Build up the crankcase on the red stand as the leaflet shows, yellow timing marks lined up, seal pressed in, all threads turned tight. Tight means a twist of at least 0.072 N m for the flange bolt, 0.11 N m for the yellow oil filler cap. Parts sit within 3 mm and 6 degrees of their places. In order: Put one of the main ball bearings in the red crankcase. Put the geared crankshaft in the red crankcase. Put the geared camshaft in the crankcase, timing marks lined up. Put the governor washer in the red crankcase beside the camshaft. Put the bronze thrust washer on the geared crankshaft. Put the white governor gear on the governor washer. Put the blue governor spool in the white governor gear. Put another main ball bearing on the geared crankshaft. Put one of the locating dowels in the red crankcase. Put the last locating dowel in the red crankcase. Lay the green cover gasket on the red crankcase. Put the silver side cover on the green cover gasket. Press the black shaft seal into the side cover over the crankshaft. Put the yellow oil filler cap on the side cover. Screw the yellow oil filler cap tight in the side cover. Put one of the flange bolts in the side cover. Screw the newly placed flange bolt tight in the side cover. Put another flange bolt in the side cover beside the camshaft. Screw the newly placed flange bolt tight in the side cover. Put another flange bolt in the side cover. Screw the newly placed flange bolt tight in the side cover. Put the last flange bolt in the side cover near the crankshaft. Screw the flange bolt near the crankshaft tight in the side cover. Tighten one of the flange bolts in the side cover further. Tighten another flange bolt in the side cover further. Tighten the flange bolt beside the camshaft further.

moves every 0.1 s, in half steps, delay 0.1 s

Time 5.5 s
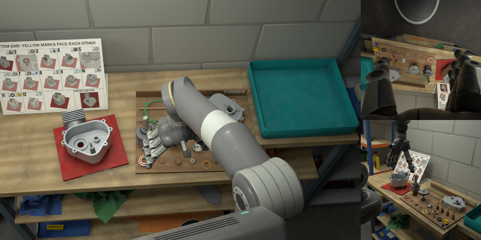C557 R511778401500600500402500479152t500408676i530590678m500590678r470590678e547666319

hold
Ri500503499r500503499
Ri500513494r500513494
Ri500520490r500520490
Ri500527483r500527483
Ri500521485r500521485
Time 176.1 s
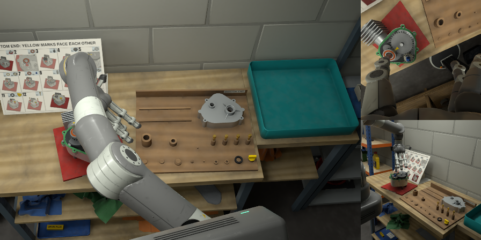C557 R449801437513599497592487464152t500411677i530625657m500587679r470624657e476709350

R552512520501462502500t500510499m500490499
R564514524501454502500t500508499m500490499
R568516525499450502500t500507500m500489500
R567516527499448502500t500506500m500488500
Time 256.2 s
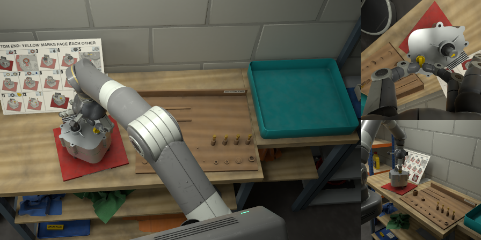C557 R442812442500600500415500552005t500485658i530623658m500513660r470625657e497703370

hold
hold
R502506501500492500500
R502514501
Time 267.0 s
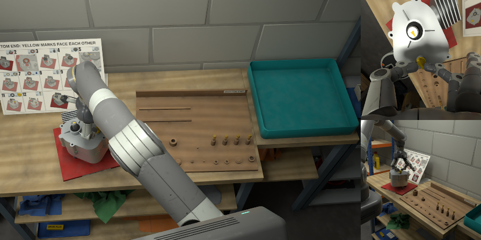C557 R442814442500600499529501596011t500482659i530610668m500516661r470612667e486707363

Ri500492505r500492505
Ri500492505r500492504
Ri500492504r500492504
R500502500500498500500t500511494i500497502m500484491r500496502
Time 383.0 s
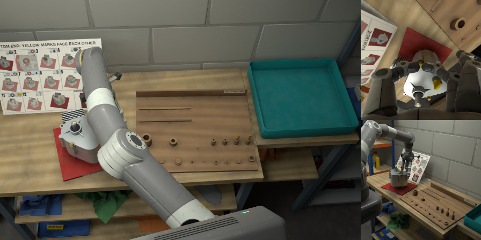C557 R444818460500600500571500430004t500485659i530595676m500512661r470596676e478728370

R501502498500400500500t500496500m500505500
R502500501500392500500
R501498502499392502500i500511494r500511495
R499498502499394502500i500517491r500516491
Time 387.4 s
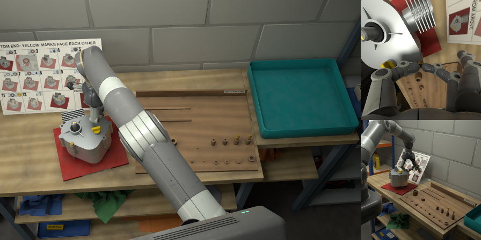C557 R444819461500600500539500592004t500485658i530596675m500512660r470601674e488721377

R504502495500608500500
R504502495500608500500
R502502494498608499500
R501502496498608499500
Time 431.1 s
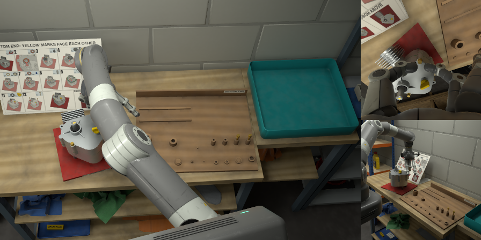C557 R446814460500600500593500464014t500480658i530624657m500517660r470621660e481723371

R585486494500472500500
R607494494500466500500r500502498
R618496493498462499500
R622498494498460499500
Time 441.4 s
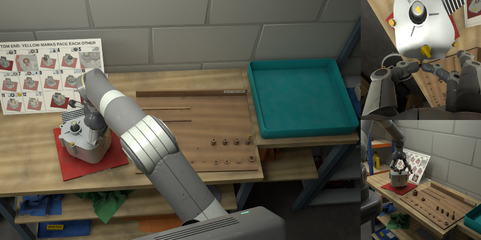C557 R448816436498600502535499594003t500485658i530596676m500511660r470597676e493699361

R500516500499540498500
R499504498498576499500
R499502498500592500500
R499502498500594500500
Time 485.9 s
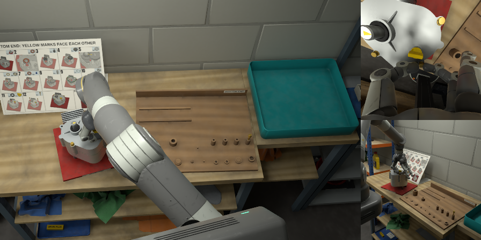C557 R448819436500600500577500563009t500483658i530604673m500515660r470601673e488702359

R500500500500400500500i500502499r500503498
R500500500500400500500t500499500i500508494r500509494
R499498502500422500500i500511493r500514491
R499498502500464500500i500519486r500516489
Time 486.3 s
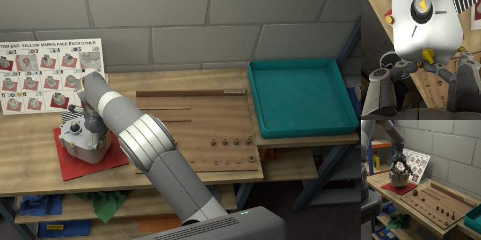C557 R448819437500600500518500598011t500482657i530607671m500516660r470610668e493700364

Ri500513491
Ri500506495r500508494
Ri500506495r500505496
Ri500506495
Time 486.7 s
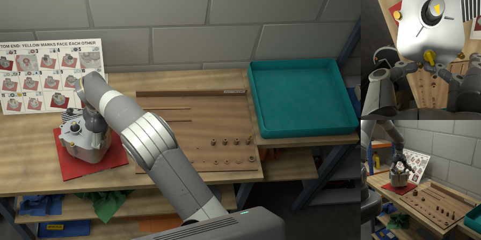C557 R448819436500600500514500599011t500481657i530620661m500516660r470623659e494701364

R502500501500502500500t500504501i500505495m500496500r500502498
R502502501500510500500t500505501i500502498m500495500
R502500499500518500500t500505500m500495500r500501499
R502500499500518500500t500500499m500495500
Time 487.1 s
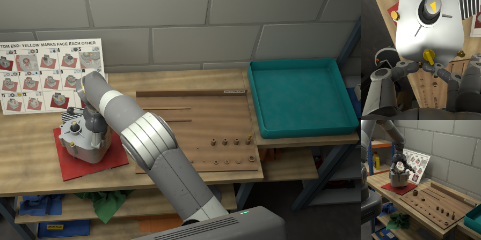C557 R448819436500600500521500598005t500485658i530622660m500513661r470625657e493701363

R500500500500518500500t500501499i500502498m500497498r500499501
R500502500500546500500t500502498i500499500m500495496r500494505
R501502498500578500500i500498502m500496497r500493506
R501502498500592500500t500503499i500498502m500495498r500492506
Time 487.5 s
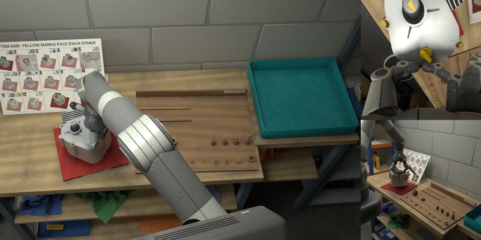C557 R448819437500600500555500584004t500485658i530618663m500512660r470620661e490701361

R501502498500594500500t500504498i500499501m500494497r500492506e469514475
R501502498500594500500i500497502m500493497r500492506
R499502496500586500500i500495503r500492505
R499502498500552500500t500505498i500495503m500492496r500492505
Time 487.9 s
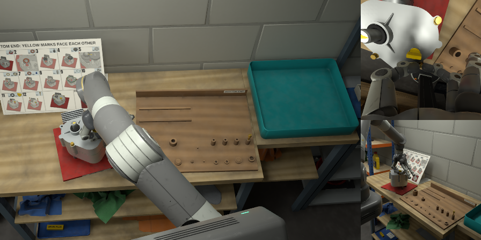C557 R449819437500600500596500528004t500485658i530614666m500512660r470610668e485704356

R499502498500518500500i500492505m500491495r500492505
Ri500492505r500492505
Rt500505497i500492505r500492504
R499502498500496500500t500504498m500493497r500496502
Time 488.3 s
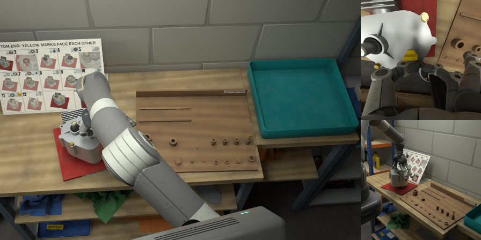C557 R449819437500600501598500520004t500485658i530605671m500512660r470600674e484705356

R499500498500492500500t500501499i500501499m500497499r500502499
R499500498500482500500t500499500i500505497m500501500r500505497
R499500498500448500500t500498500m500502500
R499500498500414500500t500496500m500504500
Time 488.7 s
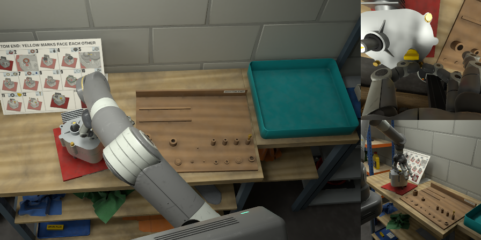C557 R448819436500600501592500539006t500485658i530608670m500513660r470603672e485704357

R498500499500400500500
R499500502500398500500
R499500502500400500500i500506496r500508495
R500500500500408500500i500511492r500514491
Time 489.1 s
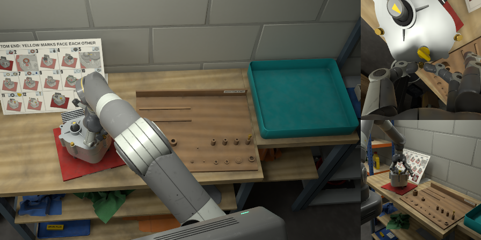C557 R448819436500600500538500592012t500481658i530610668m500516660r470605671e492701362

R500498500500444500500i500512491r500516489
R500500500500482500500i500509493
Ri500506495r500507494
Rr500505496
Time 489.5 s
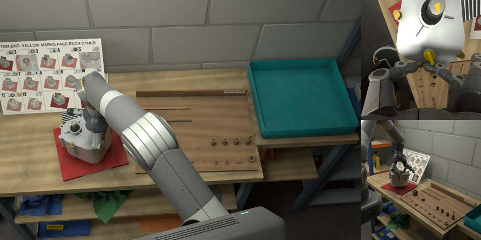C557 R448819436500600501514499599012t500481658i530622659m500516660r470621660e494701364

R502500501t500504500i500502498m500496500
R502500501500502500500t500505500m500495500
R502500501500504500500i500501499m500495500
R500500500500506500500t500504500m500495500
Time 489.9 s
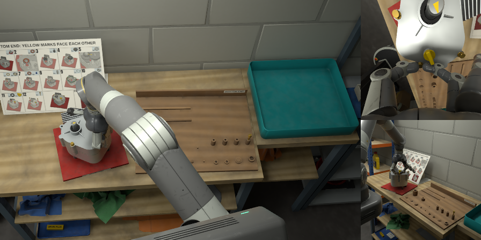C557 R448819436500600501516499599005t500484658i530624657m500513661r470625657e494701364

R502500501500514500500t500500499m500497498r500499501
R502500501500548500500t500501498i500495504m500495496r500496503
R500502500500584500500i500493506r500494505
R499502498500598500500t500503498i500492506m500496498r500493506
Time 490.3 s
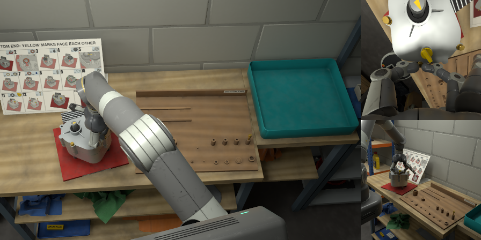C557 R448819437500600501550500587004t500484657i530620660m500512659r470621660e491701361

R499500498500600500500t500504499i500492506m500495499r500492506
R499500498500600500500i500492506m500494498r500492506e466514474
R499502498500592500500t500504498i500492505m500493497r500493505
R498502499500556500500t500505497i500492505m500492496r500492505
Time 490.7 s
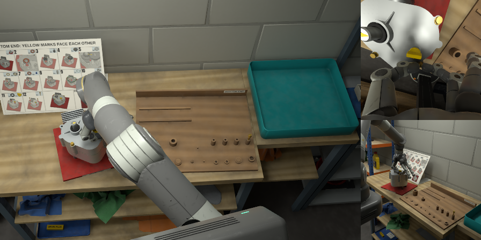C557 R449819436500600500596500529004t500485658i530611668m500512660r470612667e484704356

R498502499500518500500i500492505m500491496r500492505
R498502499500502500500i500492505r500492505
Ri500492504r500492504
Rt500504498i500495502m500493497r500496502
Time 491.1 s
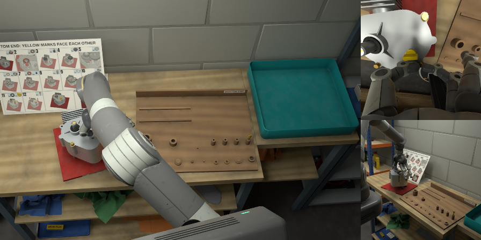C557 R449819436500600500598500520004t500485658i530601673m500512660r470602673e484705356

R498500499500492500500t500501499i500502499m500498499r500502499
R498500499500480500500t500499500i500506497m500501500r500506497
R498500499500448500500t500497500m500502500
R498500499500414500500t500496500m500503500r500502499
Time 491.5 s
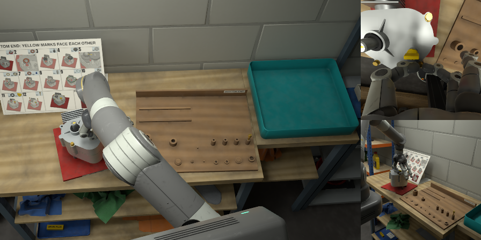C557 R448819436500600501592500539006t500484658i530603672m500513660r470605672e485704357

R498500499500402500500
R500500500500400500500m500502500
R502500501500400500500i500509495r500508495
R499500502500406500500i500513491r500513491
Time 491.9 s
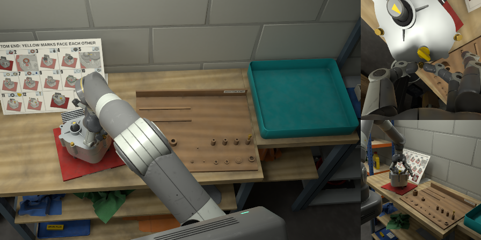C557 R448819436500600501539499592011t500481657i530607670m500516660r470607670e492701362

R499500502500442500500i500515489r500512491
Ri500511491r500510492
Ri500508494r500507494
Rr500505496
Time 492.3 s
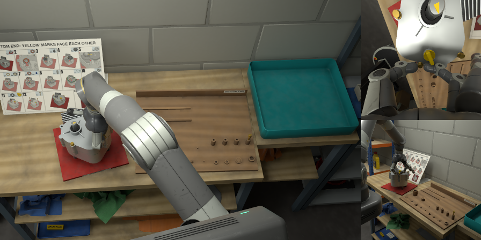C557 R448819436500600501514499599012t500481657i530623659m500516660r470622660e494700364

Rt500504500i500502498m500496500r500503497
R500500500500504500500t500505500m500495500
R500500500500506500500m500495500
R502500501500508500500t500504500m500495500
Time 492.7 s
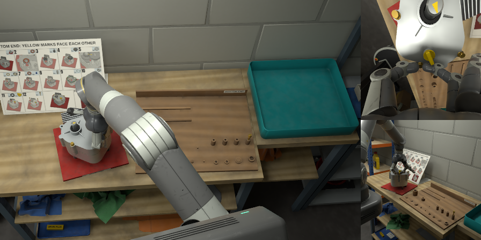C557 R448819436500600501517499599005t500484658i530620661m500513660r470621661e493701364

R502500501500516500500t500500499i500504496m500498498
R502500501500548500500t500502498i500502498m500495496r500501499
R501502498500582500500i500498501r500498502
R501502498500596500500i500498502m500496498r500498502
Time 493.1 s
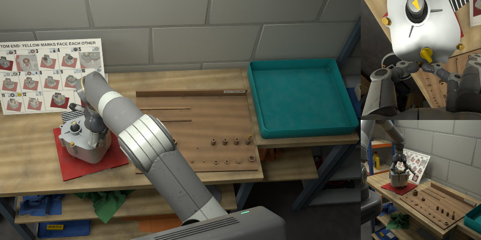C557 R448819437500600501551499586004t500484657i530617664m500512659r470618663e491701361

R501500498499598502500t500503498i500499501m500495498r500498502
R499500498499600502500i500499500m500494498r500496503e468514475
R499500498500592500500t500504498i500498502m500493497r500496503
R499500498500556500500i500496503m500492497r500496503
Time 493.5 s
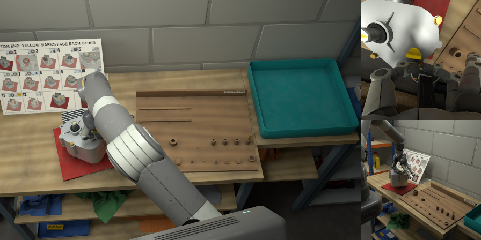C557 R449819437500600500596500528004t500485657i530613666m500512660r470614666e484704356

Rt500505498i500492505m500491496r500494504
Ri500494504
Rr500496503
Rt500503498i500498501m500493497r500497502
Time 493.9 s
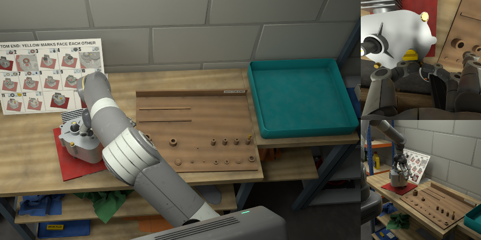C557 R449819436499600500598500520004t500485658i530607671m500512660r470609670e484704356

R499500498500492500500t500501499i500499500m500498499r500499500
R499500498500480500500t500499500i500501499m500501500r500502499
R499500498501448498500t500497500m500502500
R498500499501416498500t500496500m500503500
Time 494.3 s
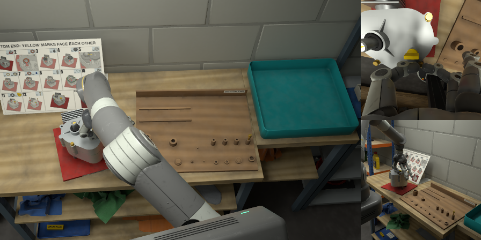C557 R449819436500600500592500539006t500484657i530607670m500513660r470610669e485703357

R498500501500400500500t500497500i500501500
R499500502500398500500
R502500501500400500500m500501500
R500500500500408500500i500507495m500501500r500506495
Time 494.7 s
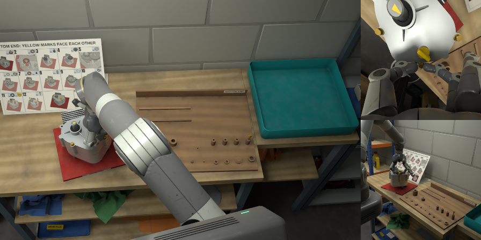C557 R448819436500600501538499592011t500482657i530608670m500516660r470610669e492701362

R499500502500444500500i500509493r500508494
R500500500498482499500i500513490r500509493
Ri500510492r500509493
Ri500507494r500507494
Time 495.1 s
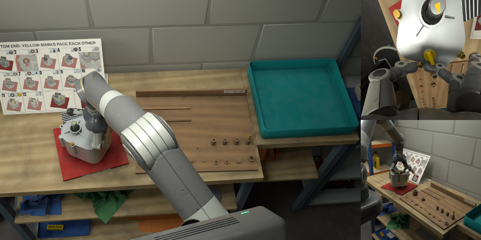C557 R448819436500600500514500599012t500481657i530621660m500516660r470620662e493701364

Rt500504501m500496500r500505495
R502500501500506500500t500505501i500502498m500495500
R501500502500510500500m500495500
R502500501500510500500t500504500m500499500
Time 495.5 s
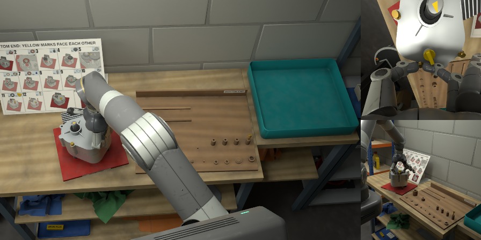C557 R448819436500600500518500598005t500485659i530622659m500513661r470624657e493701364

R500500500500516500500t500501498i500502498m500497498
R500502500500548500500t500502498i500500499m500495497r500497503
R500502500500582500500i500498502r500495504
R501502498500596500500t500503498i500497502m500495498r500494505
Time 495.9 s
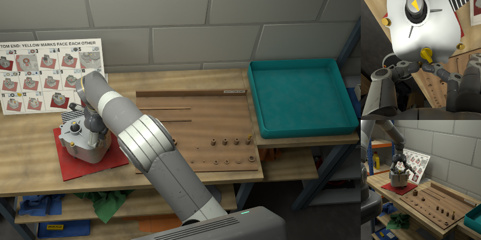C557 R448819437500600500552500585004t500485658i530619662m500512660r470622659e491702361

R501502498500598500500i500498501r500493506
R501502498500596500500i500498502m500494497r500493505
R501502498500590500500t500504498i500499501m500493497r500492506
R499502498500556500500i500499501m500492497r500492505
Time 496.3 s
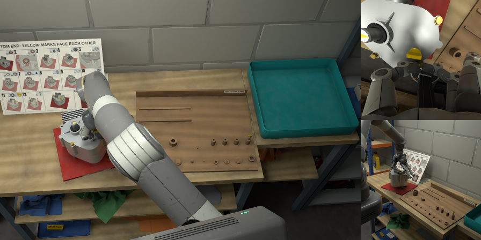C557 R449819437500600500596500528004t500485658i530614666m500512660r470613666e485704357

R499502498500518500500t500505497i500497502m500491496r500492505
Ri500496503r500492505
Ri500497502r500492505
Rt500504498m500493497r500495503
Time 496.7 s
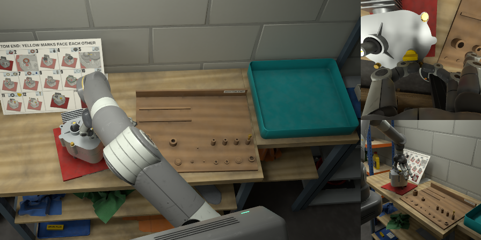C557 R449819437500600500598500520004t500485658i530610669m500512660r470604672e484704357

R499500498500492500500t500501499i500500499m500498499r500501499
R499500498500480500500t500499500i500502498m500501500r500505497
R499500498500448500500t500497500m500502500
R498500499500414500500t500496500i500501500m500504500e517490513
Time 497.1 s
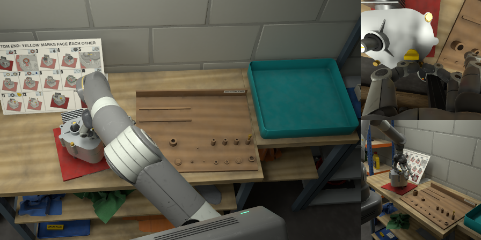C557 R448819436500600500592500539006t500484658i530610668m500514660r470606671e486703358

R499500502500400500500
R499500502500400500500i500502499r500504498
R500500500500400500500i500507494r500511493
R500500500500406500500i500510492r500513491
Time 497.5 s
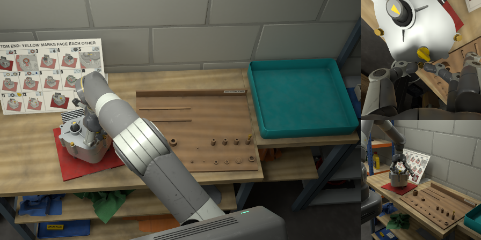C557 R448819436500600500539500592012t500481657i530613667m500516660r470611667e491701362

R500500500500444500500i500509492r500511491
R500498500500482500500i500509493r500507494
Ri500508493r500505496
R502500501i500506494
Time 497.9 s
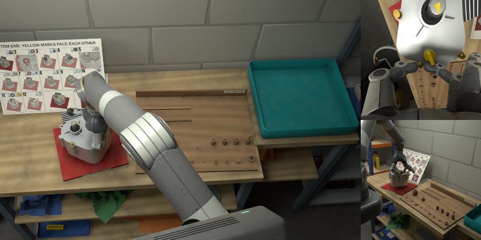C557 R448819436500600500513500599012t500481657i530620661m500517660r470623658e493701364

Ri500505496r500501499
Ri500504496
R500500500500506500500t500505500i500503497m500495500
R500500500500516500500i500503497
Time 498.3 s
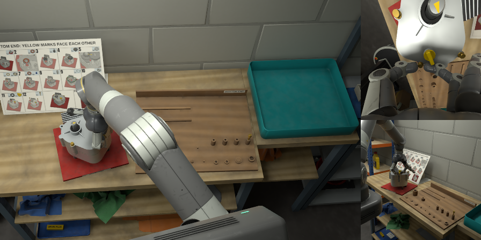C557 R448819436500600500516500599010t500482658i530622660m500516660r470621660e493701364

R500500500500518500500m500495500
R500500500500514500500t500499500m500495500
R500500500500530500500t500500499i500503497m500497498
R500500500500564500500t500502498i500500499m500495496r500501499
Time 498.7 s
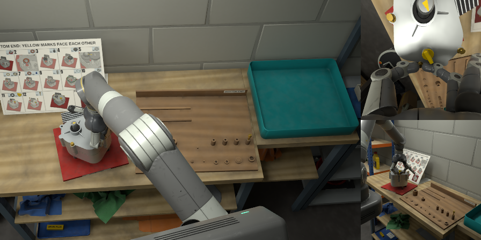C557 R448819437500600500533500594004t500484658i530621660m500512661r470621660e492701363

R501502498500586500500i500498501m500497497r500498501
R501502498500594500500t500504499i500498501m500495498r500497502
R501500498500594500500t500504499i500499501m500494498r500497502
R499500498502594501500t500504498i500499500m500493497r500499501
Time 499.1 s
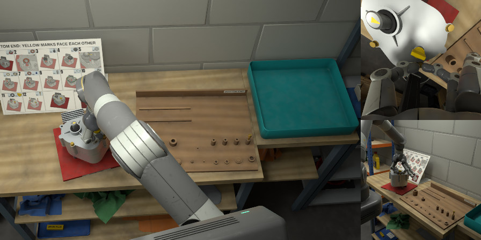C557 R448819437500600500586500551004t500485658i530613667m500512660r470613667e487703358

R499502498502572501500i500499500m500492496r500499500
R499502498500532500500t500505497i500497502m500491495r500499500
Ri500492505r500498501
Ri500492505r500492505
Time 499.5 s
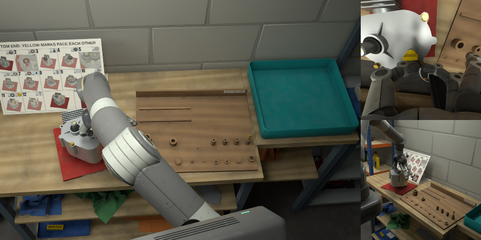C557 R449819437500600500598500520004t500485658i530610669m500512660r470610668e484704356

R499502498500498500500i500492505r500492505
R499500498500496500500t500502499i500500501m500495498r500498501
R499500498500490500500t500499500i500505497m500499500r500505496
R499500498500466500500t500498500m500502500r500506496
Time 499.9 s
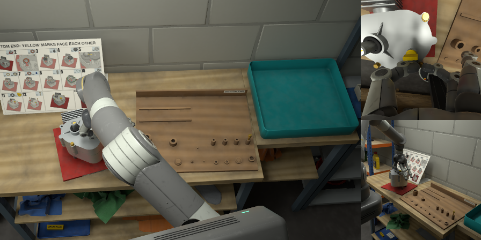C557 R449819436500600501597500523004t500485658i530606671m500512660r470606671e484704356

R498500499500430500500t500497500m500503500
R498500499500406500500t500497500m500503500
R499500502500398500500
R499500502500398500500
